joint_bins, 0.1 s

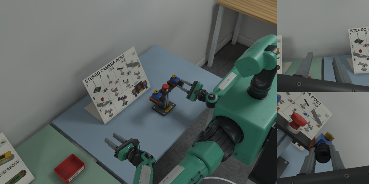R joints 49 52 -102 126 -51 -83 -125, 521 -207 175, 100 2 0, 1 -61 80, 29. L joints 34 87 -77 135 -51 -60 -75, 502 388 269, 100 1 0, 1 -96 -28, 44. Torso joints 718. Base. Camera -154 943 1444, 46 -53 -71, -75 -66 0

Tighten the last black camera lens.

121 129 136 129 127 132 167 40 128 128 128 128 128 128 128 102 128 128 128 128
